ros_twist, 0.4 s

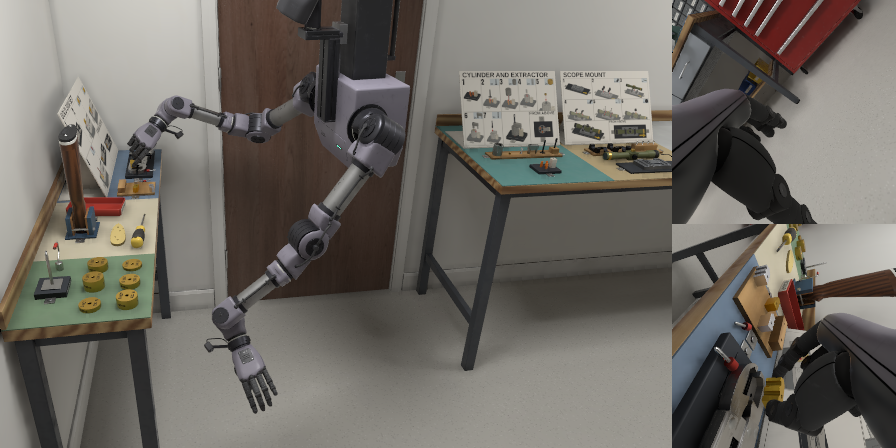R 613 -476 834, 63 -12 -77, 32 94 12, 11, tips 14 28 124, 22 65 126, 5 44 63, -12 43 56, -28 40 51. L 449 371 451, -22 27 -94, -7 -96 -26, 96, tips 15 12 123, 26 -105 124, 5 -106 125, -16 -106 122, -40 -102 103. Base. Camera 801 1539 1655, -39 -79 -47, -91 41 6

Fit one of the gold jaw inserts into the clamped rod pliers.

right_twist: {linear: {x: -0.007, y: 0.004, z: -0.019}, angular: {x: 0.05, y: 0.01, z: -0.05}}
right_gripper: {position: 0.000}
right_thumb: {thumb_x: 0.000, thumb_y: 0.000, thumb_z: 0.000}
right_index: {index_x: 0.000, index_y: 0.000, index_z: 0.000}
right_middle: {middle_x: 0.000, middle_y: 0.000, middle_z: 0.000}
right_ring: {ring_x: 0.000, ring_y: 0.000, ring_z: 0.000}
right_little: {little_x: 0.000, little_y: 0.000, little_z: 0.000}
left_twist: {linear: {x: 0.000, y: 0.000, z: 0.000}, angular: {x: 0.00, y: 0.00, z: 0.00}}
left_gripper: {position: 0.096}
left_thumb: {thumb_x: 0.000, thumb_y: 0.000, thumb_z: 0.000}
left_index: {index_x: 0.000, index_y: 0.000, index_z: 0.000}
left_middle: {middle_x: 0.000, middle_y: 0.000, middle_z: 0.000}
left_ring: {ring_x: 0.000, ring_y: 0.000, ring_z: 0.000}
left_little: {little_x: 0.000, little_y: 0.000, little_z: 0.000}
cmd_vel: {linear: {x: 0.000, y: 0.000}, angular: {z: 0.000}}
